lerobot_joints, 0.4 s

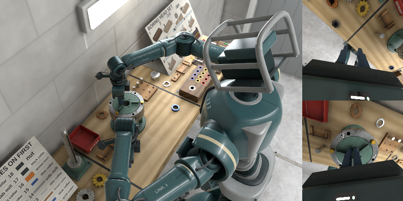R joints 89 3 -91 64 -90 89 -150, 526 23 164, 0 0 -100, 50 -87 0, 7. L joints 118 73 -114 136 -83 86 92, 313 270 199, 0 0 -100, 52 -85 0, 30. Torso joints 387. Base. Camera -70 725 1219, 35 -55 -76, -85 -53 0
{"right_j1.pos": 89.5, "right_j2.pos": 3.5, "right_j3.pos": -91.0, "right_j4.pos": 64.0, "right_j5.pos": -90.2, "right_j6.pos": 88.8, "right_j7.pos": -149.6, "right_grip.pos": 6, "left_j1.pos": 117.9, "left_j2.pos": 73.3, "left_j3.pos": -114.5, "left_j4.pos": 135.8, "left_j5.pos": -83.0, "left_j6.pos": 86.1, "left_j7.pos": 92.2, "left_grip.pos": 27, "t1.pos": 386.8, "forward.pos": 0.0, "left.pos": 0.0, "turn_left.pos": 0.0}

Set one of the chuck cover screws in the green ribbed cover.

{"right_j1.pos": 89.2, "right_j2.pos": 3.5, "right_j3.pos": -91.2, "right_j4.pos": 64.0, "right_j5.pos": -90.4, "right_j6.pos": 88.5, "right_j7.pos": -142.5, "right_grip.pos": 0, "left_j1.pos": 118.0, "left_j2.pos": 73.3, "left_j3.pos": -114.5, "left_j4.pos": 135.8, "left_j5.pos": -83.0, "left_j6.pos": 86.1, "left_j7.pos": 92.2, "left_grip.pos": 27, "t1.pos": 386.8, "forward.pos": -0.2, "left.pos": -0.1, "turn_left.pos": 0.0}
